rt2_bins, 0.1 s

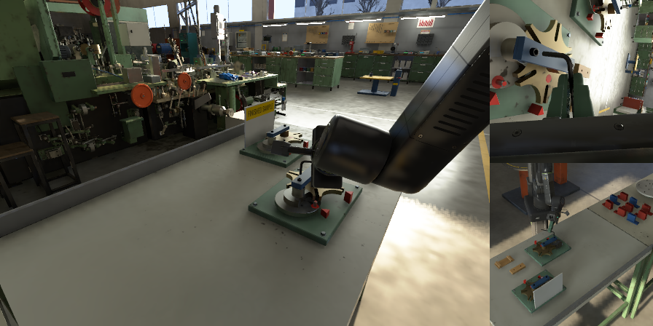R 546 -56 137, 72 -48 -50, 42 -28 87, 4. Base. Camera 171 309 376, 81 -40 -43, -45 -89 -1

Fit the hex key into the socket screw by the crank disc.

0 128 128 127 128 128 128 255 128 128 128
